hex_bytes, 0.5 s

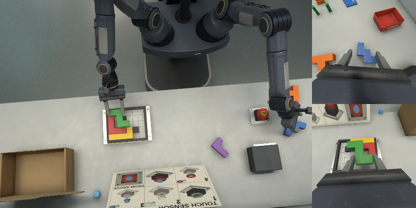R -184 1217 263, 9 67 -73, -99 0 -13, 54. L 638 1226 216, 64 73 -23, -33 0 -94, 71. Base. Camera 1309, 0 97 24, 100 0 0

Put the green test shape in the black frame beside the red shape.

76D8A48277BE7FC8459787F98008028008008005A1800800800
